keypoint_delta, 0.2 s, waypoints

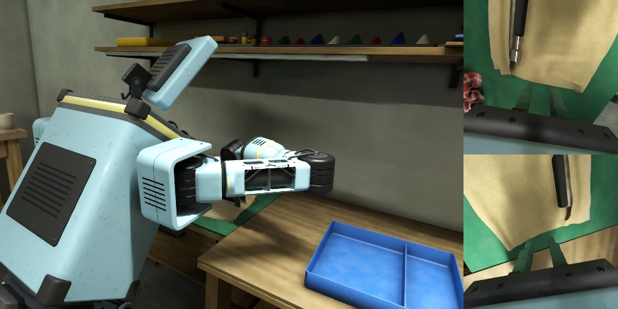R 55 455 1018, 16 95 27, 47 -31 83, 31. L -151 456 1131, 15 95 27, -48 31 -82, 31. Base. Camera 513, 1 27 96, 100 -5 0

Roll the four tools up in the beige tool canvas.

R492496487484501472485514475 L493497486484501473485514476 B500500500
